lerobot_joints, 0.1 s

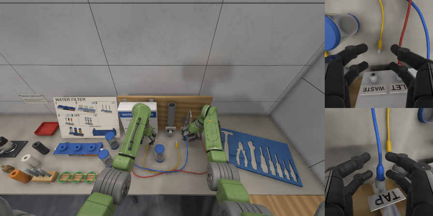R joints 5 19 26 55 157 125 43, 587 -158 91, 1 34 -94, -4 94 34, 24, tips 18 -22 146, 18 19 145, -18 21 145, -18 -20 145. L joints -12 1 57 47 48 -132 -38, 541 102 130, 0 0 -100, 13 99 0, 39, tips 19 27 146, 18 -27 147, -18 -28 146, -18 28 147. Torso joints 821. Base. Camera 116 0 831, 71 0 -71, 1 -100 0
{"right_j1.pos": 5.2, "right_j2.pos": 18.5, "right_j3.pos": 26.3, "right_j4.pos": 54.7, "right_j5.pos": 156.7, "right_j6.pos": 124.5, "right_j7.pos": 42.6, "right_grip.pos": 19, "right_thumb_x.pos": 18.4, "right_thumb_y.pos": -21.5, "right_thumb_z.pos": 145.8, "right_index_x.pos": 18.4, "right_index_y.pos": 18.9, "right_index_z.pos": 145.4, "right_middle_x.pos": -18.4, "right_middle_y.pos": 20.7, "right_middle_z.pos": 145.4, "right_ring_x.pos": -18.4, "right_ring_y.pos": -19.9, "right_ring_z.pos": 145.3, "left_j1.pos": -11.7, "left_j2.pos": 0.6, "left_j3.pos": 57.1, "left_j4.pos": 47.0, "left_j5.pos": 48.3, "left_j6.pos": -131.8, "left_j7.pos": -37.7, "left_grip.pos": 31, "left_thumb_x.pos": 18.6, "left_thumb_y.pos": 27.3, "left_thumb_z.pos": 146.4, "left_index_x.pos": 18.4, "left_index_y.pos": -27.3, "left_index_z.pos": 146.6, "left_middle_x.pos": -18.4, "left_middle_y.pos": -27.6, "left_middle_z.pos": 146.4, "left_ring_x.pos": -18.4, "left_ring_y.pos": 27.6, "left_ring_z.pos": 146.5, "t1.pos": 821.4, "forward.pos": 0.0, "left.pos": 0.0, "turn_left.pos": 0.0}

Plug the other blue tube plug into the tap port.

{"right_j1.pos": 5.7, "right_j2.pos": 16.4, "right_j3.pos": 28.8, "right_j4.pos": 56.3, "right_j5.pos": 154.7, "right_j6.pos": 128.1, "right_j7.pos": 40.6, "right_grip.pos": 33, "right_thumb_x.pos": 18.4, "right_thumb_y.pos": -27.5, "right_thumb_z.pos": 146.8, "right_index_x.pos": 18.4, "right_index_y.pos": 27.9, "right_index_z.pos": 146.4, "right_middle_x.pos": -18.4, "right_middle_y.pos": 28.7, "right_middle_z.pos": 146.4, "right_ring_x.pos": -18.4, "right_ring_y.pos": -28.9, "right_ring_z.pos": 146.3, "left_j1.pos": -11.7, "left_j2.pos": 1.0, "left_j3.pos": 55.2, "left_j4.pos": 47.2, "left_j5.pos": 46.8, "left_j6.pos": -129.5, "left_j7.pos": -38.7, "left_grip.pos": 30, "left_thumb_x.pos": 18.6, "left_thumb_y.pos": 27.2, "left_thumb_z.pos": 146.4, "left_index_x.pos": 18.4, "left_index_y.pos": -26.9, "left_index_z.pos": 146.5, "left_middle_x.pos": -18.4, "left_middle_y.pos": -27.6, "left_middle_z.pos": 146.5, "left_ring_x.pos": -18.4, "left_ring_y.pos": 27.8, "left_ring_z.pos": 146.6, "t1.pos": 821.5, "forward.pos": -0.1, "left.pos": 0.0, "turn_left.pos": 0.0}
